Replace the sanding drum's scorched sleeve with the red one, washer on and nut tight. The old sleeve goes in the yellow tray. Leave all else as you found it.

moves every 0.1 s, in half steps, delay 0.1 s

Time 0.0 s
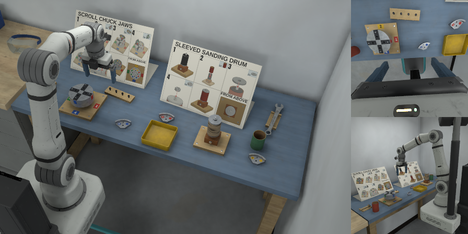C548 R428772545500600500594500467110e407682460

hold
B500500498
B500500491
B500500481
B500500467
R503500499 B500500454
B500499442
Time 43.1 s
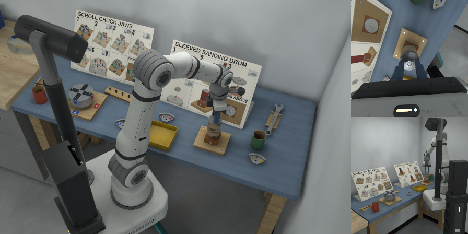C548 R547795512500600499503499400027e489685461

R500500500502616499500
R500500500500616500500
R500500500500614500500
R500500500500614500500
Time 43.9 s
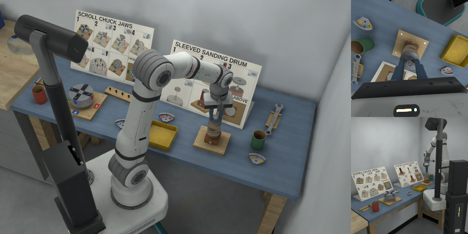C548 R547795512500600500400500501027e489684461

R500500500500530500500
hold
R499498498500500500473
R500500500
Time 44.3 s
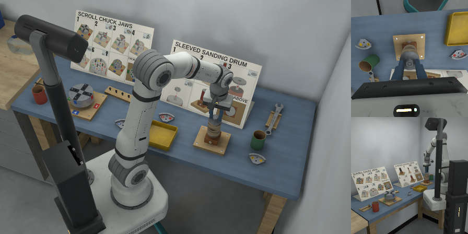C548 R547795512500600500406500533027e489685461

hold
hold
hold
hold
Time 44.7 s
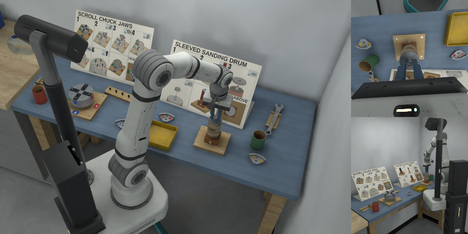C548 R547795512500600500405500533016e489685461

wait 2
R500500500500458500500
R500500500500414500500
R500500500500392500500
R500498500500390500500
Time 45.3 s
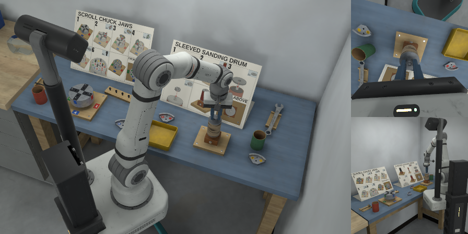C548 R547795512500600500400500496016e489684461

R500498500500390500500
R500498500500390500500
R502498499500390500500
R502498499500390500500
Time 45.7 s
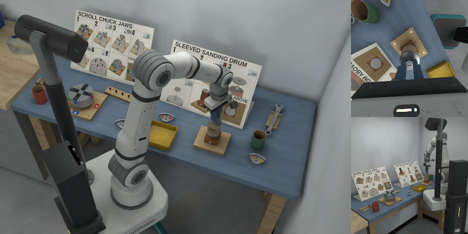C548 R547795512500600500431500428016e489684461

R502498499500390500500
R502498499499390498500
R502498499499390498500
R502498499500390500500
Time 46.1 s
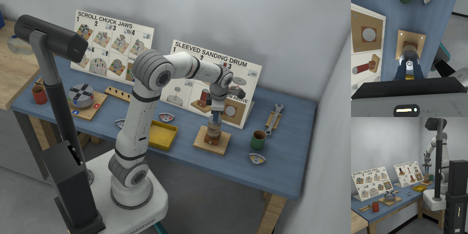C548 R547795512500600500501500400016e489684461

R500498500500392500500
R500498500499392498500
R500498500499390498500
R500496500500390500500
